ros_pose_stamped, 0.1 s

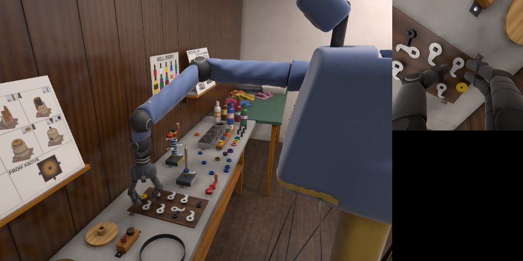R 674 300 65, 1 1 -100, 78 63 1, 34, tips 0 -29 176, 15 28 178, -15 27 178. Base. Camera 10 971 736, 48 -80 -36, -86 -51 -1
pose: {position: {x: 0.6739, y: 0.2997, z: 0.0646}, orientation: {x: 0.430, y: 0.903, z: 0.005, w: 0.001}}
gripper: {position: 0.0343}
thumb: {thumb_x: 0.0000, thumb_y: -0.0291, thumb_z: 0.1762}
index: {index_x: 0.0152, index_y: 0.0280, index_z: 0.1779}
middle: {middle_x: -0.0152, middle_y: 0.0275, middle_z: 0.1779}
base: {forward: 0.0000, left: 0.0000, turn_left: 0.000}

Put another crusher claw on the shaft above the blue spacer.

pose: {position: {x: 0.6712, y: 0.3022, z: 0.0550}, orientation: {x: 0.354, y: 0.935, z: 0.009, w: -0.009}}
gripper: {position: 0.0354}
thumb: {thumb_x: 0.0000, thumb_y: -0.0297, thumb_z: 0.1762}
index: {index_x: 0.0152, index_y: 0.0281, index_z: 0.1779}
middle: {middle_x: -0.0152, middle_y: 0.0277, middle_z: 0.1779}
